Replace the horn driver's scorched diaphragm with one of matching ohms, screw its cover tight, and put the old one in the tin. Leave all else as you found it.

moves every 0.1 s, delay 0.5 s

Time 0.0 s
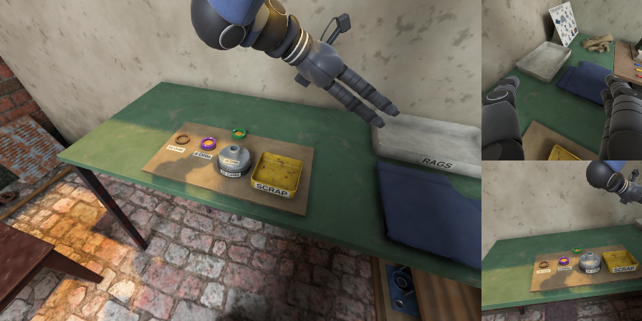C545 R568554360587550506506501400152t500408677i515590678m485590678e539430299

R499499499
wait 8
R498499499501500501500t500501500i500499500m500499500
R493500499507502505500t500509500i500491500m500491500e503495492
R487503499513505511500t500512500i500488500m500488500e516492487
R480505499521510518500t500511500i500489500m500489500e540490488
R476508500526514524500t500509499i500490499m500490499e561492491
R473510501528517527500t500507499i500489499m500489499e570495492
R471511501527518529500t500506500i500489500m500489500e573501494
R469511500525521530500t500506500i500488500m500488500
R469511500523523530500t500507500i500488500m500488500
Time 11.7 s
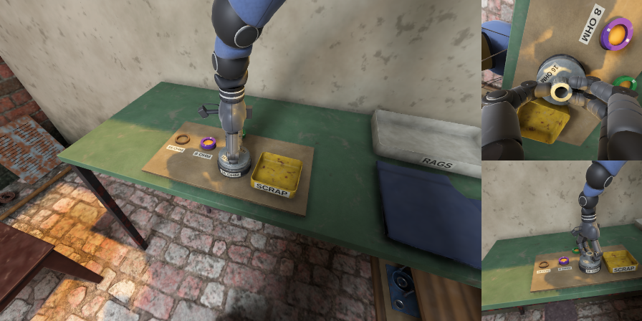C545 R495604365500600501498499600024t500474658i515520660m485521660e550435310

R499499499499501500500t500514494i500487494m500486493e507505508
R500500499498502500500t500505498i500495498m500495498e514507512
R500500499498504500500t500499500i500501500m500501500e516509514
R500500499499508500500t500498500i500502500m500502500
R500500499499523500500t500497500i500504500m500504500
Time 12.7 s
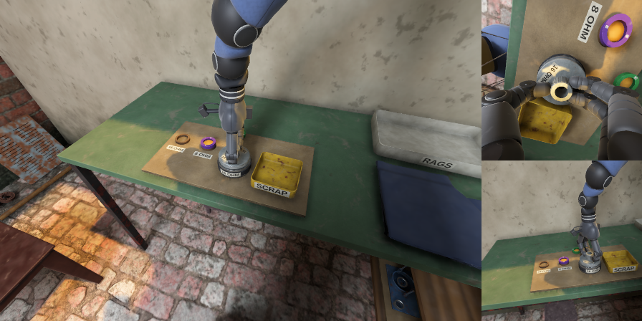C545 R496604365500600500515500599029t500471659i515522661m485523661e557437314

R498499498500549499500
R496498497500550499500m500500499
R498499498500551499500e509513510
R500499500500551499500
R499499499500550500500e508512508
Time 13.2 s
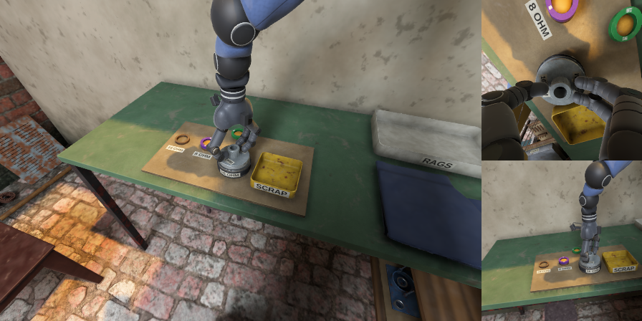C545 R496605365499600500586500551041t500467659i515530661m485530661e581455332

R499499499500551500500
R499499499500551500500e508512508
R499499499500551499500
R499499499500551499500e506511508
R499499499500551500500
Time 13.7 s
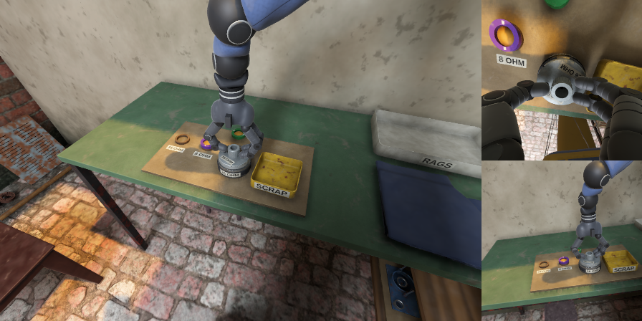C545 R495604365500600500593500463039t500469658i515530661m485530660e586461337

R499499499500551500500e507512507
R499499499500550500500
R499499500500550499500e505511507
R499499499500551499500
R499499499500551500500e505511507
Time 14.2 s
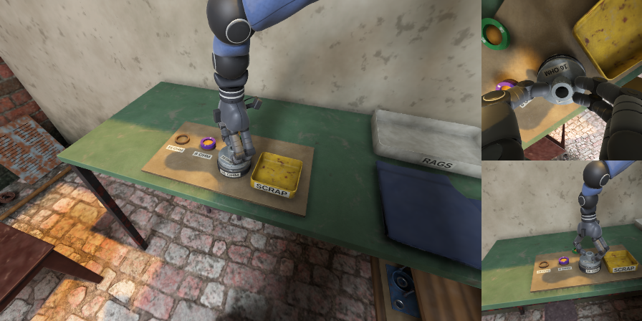C545 R496604365500600500525500403039t500469658i515530661m485530660e590467341

R499499499500551500500
R499499499500551500500e506512507
R499500499499551500500
R499498499500551500500e505512506
R500499499500551499500e504510505
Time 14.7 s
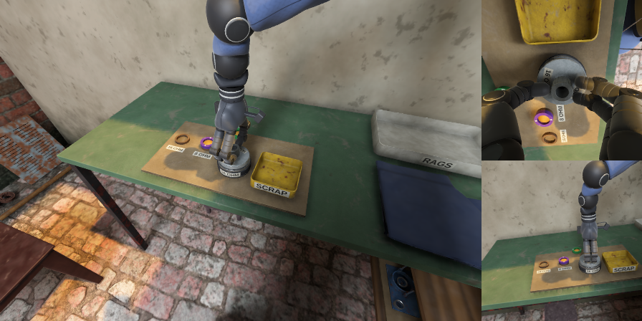C545 R495604365500600500438500421039t500469658i515530661m485530660e592472344

R499499499500551499500
R499499499500551500500e505511506
R499499499500551500500
R499499499500550500500e504511505
R499499499500549500500
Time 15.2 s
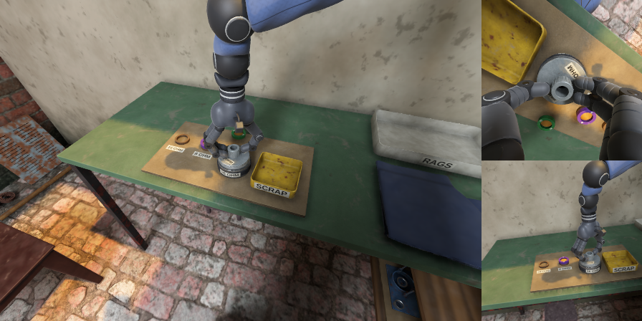C545 R495604365500600500400500502039t500469658i515530661m485530660e595477347

R499499499500543500500e503509504
R499499499500525500500
R499499499500509500500
R499499499
hold
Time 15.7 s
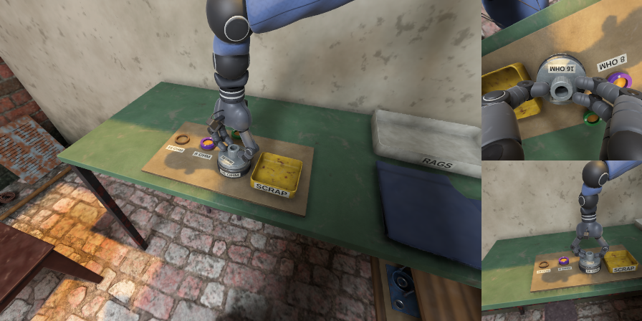C545 R495604365500600500441500581039t500469658i515530661m485530660e597483349

Rt500505500i500494499m500495500
hold
hold
Rt500498500i500495500m500495500
Ri500495500m500495500
Ri500495500
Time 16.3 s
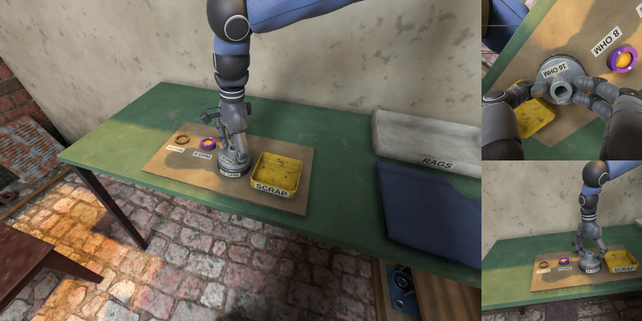C545 R495605365500600500461500592038t500469658i515529661m485529660e597484350

Ri500495500m500495500
Ri500501500m500495500
Rt500503500i500499500m500499500
Rt500507498i500497498m500498498
Rt500510497i500493497m500495497
Rm500494497
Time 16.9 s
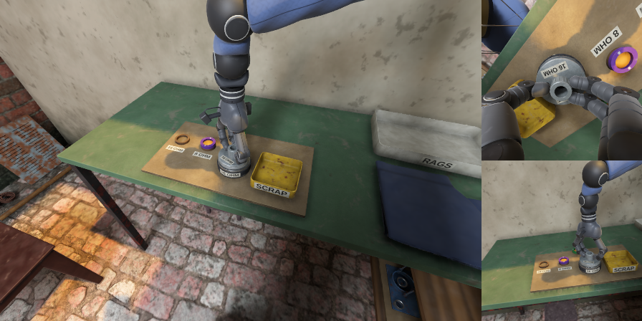C545 R495604365500600500461500592029t500469658i515521660m485520660e597484350

R499499499500495500500t500506498
R499499499500481500500i500494497
R499499499500467500500e498495497
R499499499500457499500t500506497
R499499499500453499500t500508497i500493497e496492497
R499499499500452500500i500492497m500493497
R500499499500451500500t500509496i500491496e498491495
R500499499500451500500
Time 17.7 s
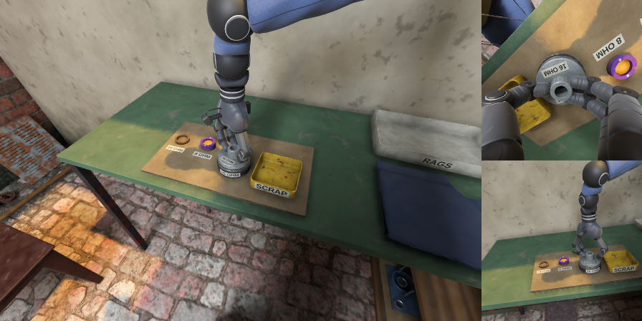C545 R495604365499600500439500579026t500472658i515521660m485521660e597483349

R500499499500451500500e496491495
R500499499500451500500
R500499499501451500500e495490495
R500499499501451500500
R500499499501451500500e495491495
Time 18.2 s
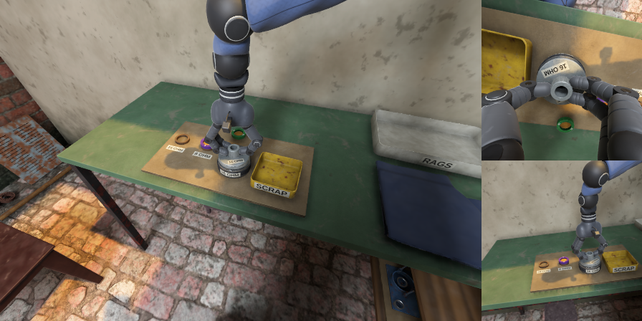C545 R495604365500600500400500504026t500473658i515521660m485521660e595478347

R500499500500451500500
R500499500500451500500e494491494
R500499500501451500500
R500499500501451500500
R500499500501451500500e494490494
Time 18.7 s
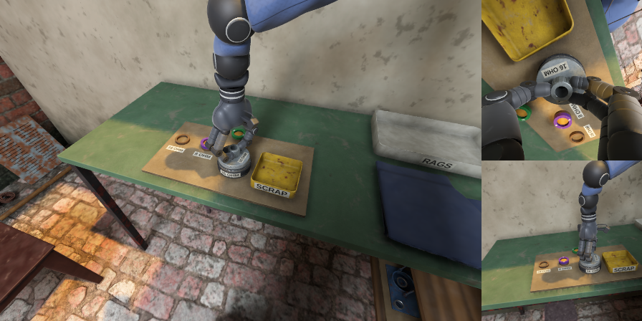C545 R495604365499600500434500425026t500473658i515521660m485521660e593473344

R499499500501451500500
R499499500501451500500e494490494
R499499500501451501500
R499499500501451501500e495490493
R499499500500450500500
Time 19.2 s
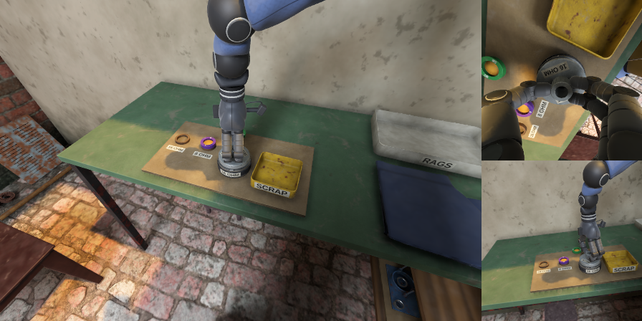C545 R495604365500600499517499401026t500473658i515521660m485521660e590467341

R499499500500449500500
R499499500500449501500e495491493
R499499500501449501500
R499499500501448501500
R499499500500448501500e494491493
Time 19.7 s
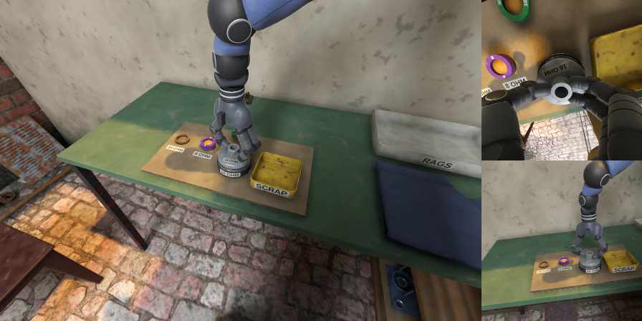C545 R495604365501600500588499452025t500473658i515521660m485521660e585461337

R499499500500449501500
R498499499500449501500e492491492
R498499499500448501500
R499499499500448500500
R499499499500450500500e490491493
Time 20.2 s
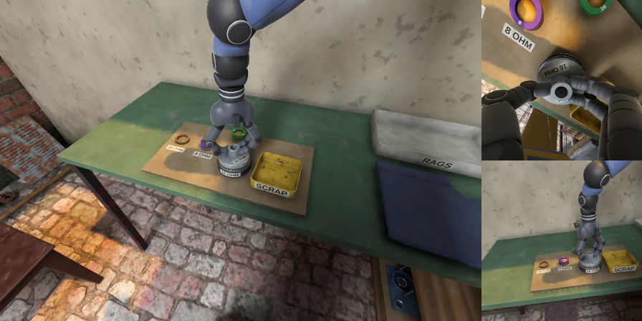C545 R496604365500600500591500542025t500473658i515521660m485521660e582456333

R499497499499463500500
R499495499499479500500
R499495499500492500500
R499496499500498500500
hold
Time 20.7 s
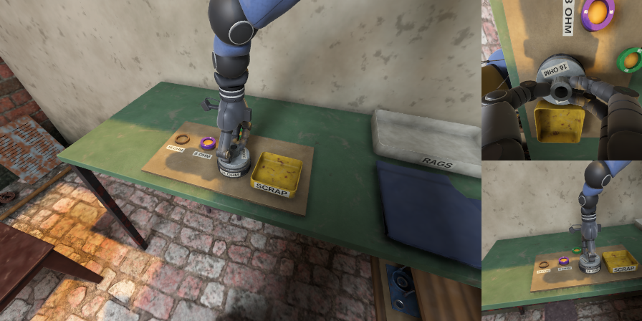C545 R496604365500600501521499598025t500473658i515521660m485521660e576450328

hold
R499498499t500505498i500495498m500496498
R499500499500502500500t500501500i500499500m500499500
R499500499500504500500t500499500i500501500m500501500
R499500499500508500500t500497500i500503500m500503500
R499500499500523500500t500496500i500504500m500504500e517519517
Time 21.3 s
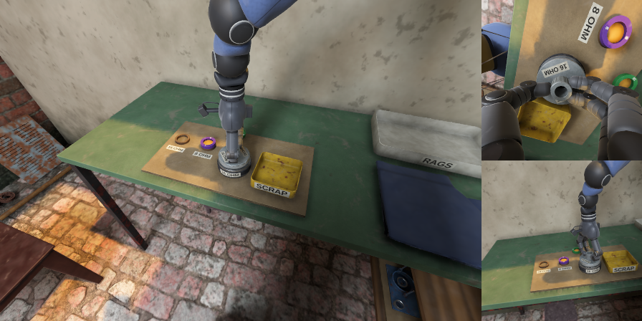C545 R496604365500600500502500600026t500473658i515521660m485521660e575449327

R499500499500539500500t500494501i500509500m500509500
R500500500499548500500t500497500
R499499499500549499500t500500499i500505500m500505500
R498498498500549499500t500502499e508512509
R498498498500549499500
R499499499500550500500e509512508
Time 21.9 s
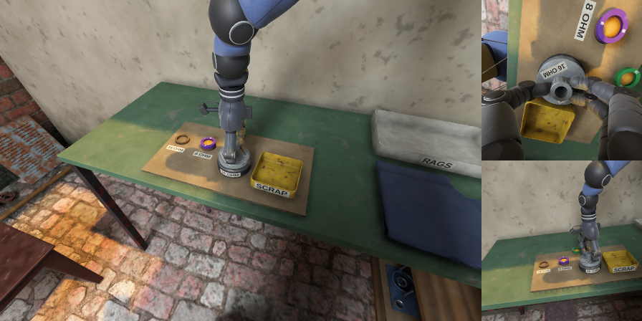C545 R496604365500600501526500596032t500469659i515524661m485524661e581455332

R500500499500550500500
R499499499500549500500
R499498499500549499500e506511508
R499499499500549499500
R498499499500550499500e505510507
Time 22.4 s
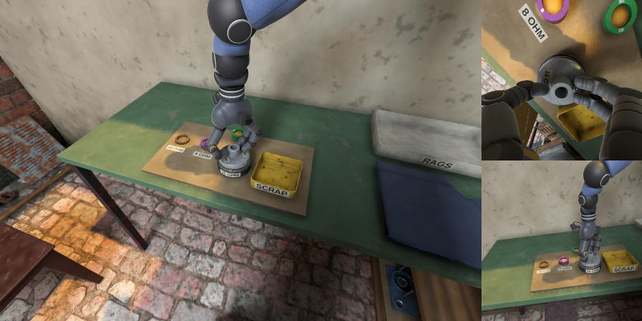C545 R495604365500600500592500540039t500468658i515530661m485530661e586461337

R499499500500550500500
R499499500500549500500e507511507
R500499499500549499500
R499499499500550499500
R498499499500550500500e506512507
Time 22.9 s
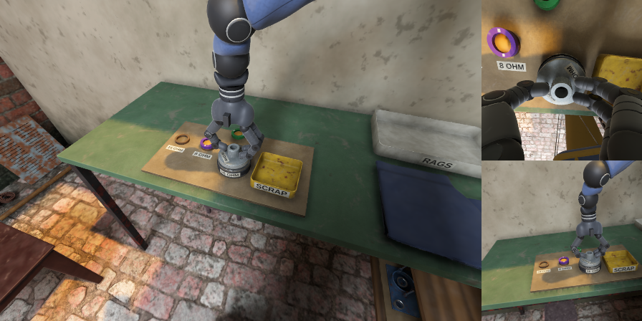C545 R495604365500600500588500453039t500468658i515530661m485530661e589466340

R499499499500549500500
R499498499500549499500e504510506
R499499499500549499500
R499499499500549500500e505512506
R499499499500549500500
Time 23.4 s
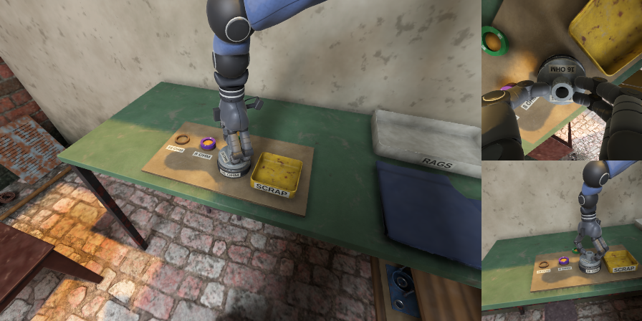C545 R495604365500600500517500401039t500468658i515530661m485530661e593472344

R499499499500546500500e504510505
R499499499500530499500
hold
hold
R499499499500500500500
